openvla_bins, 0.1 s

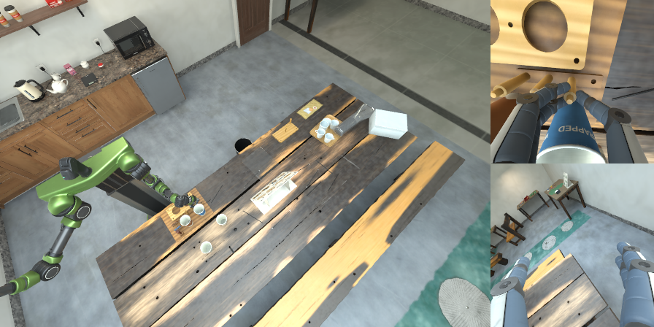R -1130 820 898, 39 92 8, -89 35 30, 126, tips 0 -75 146, 12 74 147, -12 74 147. L -446 362 1827, 6 46 89, 78 -58 24, 6, tips 0 12 144, 12 -11 147, -12 -10 146. Base. Camera 1850, -6 -46 -89

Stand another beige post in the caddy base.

128 128 128 128 128 128 255 128 128 128 128 128 128 128 128 128 133 113 120 130 126 135 0 128 128 128 128 128 128 128 128 128 128 128 128
